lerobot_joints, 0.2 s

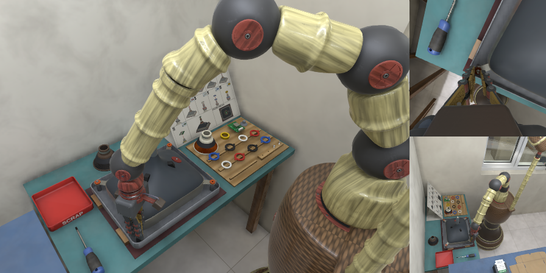R joints -35 30 38 83 0 28 15, 505 330 71, 1 1 -100, 33 -94 0, 15. Torso joints 227. Base. Camera 81 609 834, 45 -63 -63, -79 -61 5
{"j1.pos": -34.7, "j2.pos": 29.6, "j3.pos": 37.9, "j4.pos": 83.4, "j5.pos": 0.4, "j6.pos": 28.3, "j7.pos": 15.2, "grip.pos": 11, "t1.pos": 227.5, "forward.pos": 0.0, "left.pos": 0.0, "turn_left.pos": 0.0}

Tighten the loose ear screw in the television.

{"j1.pos": -34.4, "j2.pos": 29.5, "j3.pos": 38.0, "j4.pos": 83.4, "j5.pos": 0.5, "j6.pos": 28.4, "j7.pos": -16.3, "grip.pos": 11, "t1.pos": 227.5, "forward.pos": 0.2, "left.pos": 0.0, "turn_left.pos": 0.0}
